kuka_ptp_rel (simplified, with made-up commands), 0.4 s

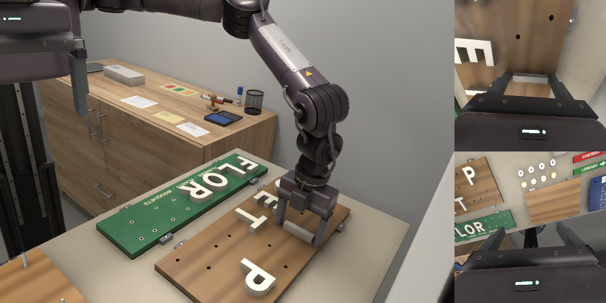R joints 157 3 -141 109 -27 51 -165, 434 -34 322, 0 0 -100, 0 -100 0, 110. L joints 86 45 -117 60 -61 12 28, 557 410 15, 0 0 -100, 98 18 0, 84. Torso joints 887. Base. Camera 851 -98 479, -65 60 -46, 65 76 9

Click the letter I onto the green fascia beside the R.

L: PTP_REL {A1 -0.10, A2 -0.08, A3 -0.01, A4 -0.18, A5 -0.03, A6 0.14, A7 -0.08}
L: GRIP(54.8)
